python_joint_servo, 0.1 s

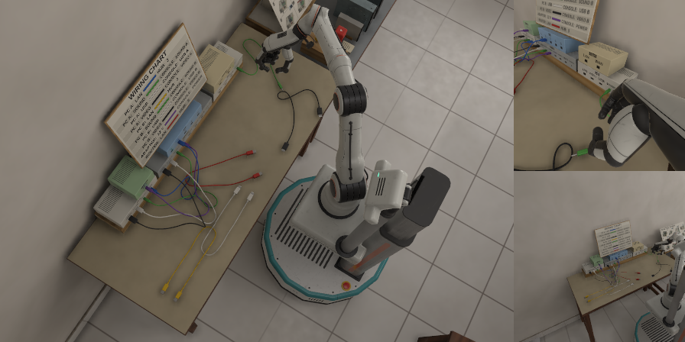R joints 47 31 78 13 101 -104, 553 -274 74, -17 41 -90, 91 40 1, 9, tips 24 45 154, 25 88 157, 9 62 105, -14 57 94, -30 55 85. Torso joints 375. Base. Camera 127 744 1973, 13 -31 -94, -85 -52 6
arm.servo_j([0.818, 0.542, 1.368, 0.232, 1.756, -1.807])
arm.gripper.move(0.009)
arm.move_thumb(0.024, 0.045, 0.154)
arm.move_index(0.025, 0.088, 0.157)
arm.move_middle(0.009, 0.062, 0.105)
arm.move_ring(-0.014, 0.057, 0.094)
arm.move_little(-0.030, 0.055, 0.085)
torso.move(0.375)
base.move(0.000, 0.000, 0.000)

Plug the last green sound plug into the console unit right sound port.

arm.servo_j([0.804, 0.634, 1.249, 0.102, 1.926, -1.969])
arm.move_thumb(0.024, 0.045, 0.155)
arm.move_middle(0.009, 0.061, 0.105)
